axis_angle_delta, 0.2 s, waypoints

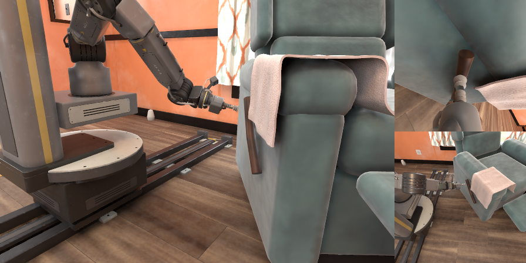R 255 -500 411, 42 -87 -26, -27 -39 88, 40. Base. Camera -470 -842 571, 79 55 -29, 57 -82 1

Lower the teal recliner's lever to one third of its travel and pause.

position: -2.5 -5.1 0.0; rotation: 0.65 0.65 0.40 0.6
base: 0.0 0.0 0.0
